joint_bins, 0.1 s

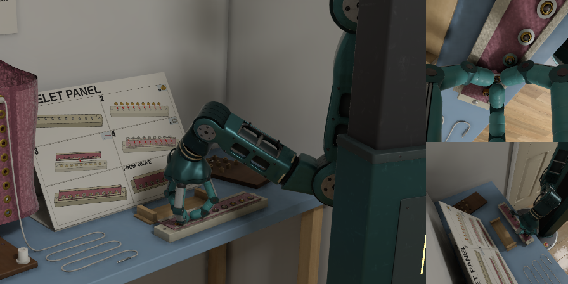R joints -60 -3 123 -23 -86 -148, 278 252 776, 0 0 -100, -93 -37 0, 10, tips 0 -13 136, 12 7 136, -12 7 136. Torso joints 617. Base. Camera -1028 729 1391, 88 -36 -30, -37 -93 3

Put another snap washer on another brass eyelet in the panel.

128 128 128 128 128 128 23 128 128 128 128 128 128 128 128 128 128 128 128 128
